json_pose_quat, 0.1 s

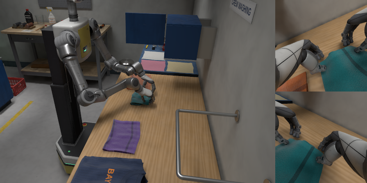R 619 -104 839, -2 28 -96, 99 11 1, 30, tips 15 28 134, 25 74 135, 6 74 135, -12 74 131. L 613 29 837, 2 -27 -96, -100 0 -2, 30, tips 15 -28 134, 25 -74 135, 6 -74 135, -12 -74 131. Base. Camera 752 -1504 1749, -13 85 -51, 99 15 1
{"right": {"position": [0.619, -0.104, 0.839], "rotation": [0.099, -0.661, -0.738, -0.098], "gripper": 0.030, "thumb": [0.015, 0.028, 0.134], "index": [0.025, 0.074, 0.135], "middle": [0.006, 0.074, 0.135], "ring": [-0.012, 0.074, 0.131]}, "left": {"position": [0.613, 0.029, 0.837], "rotation": [0.090, 0.700, -0.701, 0.103], "gripper": 0.030, "thumb": [0.015, -0.028, 0.134], "index": [0.025, -0.074, 0.135], "middle": [0.006, -0.074, 0.135], "ring": [-0.012, -0.074, 0.131]}, "base": [0.000, 0.000, 0.000]}

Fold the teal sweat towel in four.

{"right": {"position": [0.617, -0.104, 0.823], "rotation": [0.099, -0.661, -0.738, -0.099], "thumb": [0.015, 0.027, 0.134], "middle": [0.006, 0.073, 0.135]}, "left": {"position": [0.612, 0.028, 0.822], "rotation": [0.090, 0.699, -0.701, 0.104], "middle": [0.006, -0.073, 0.135]}}
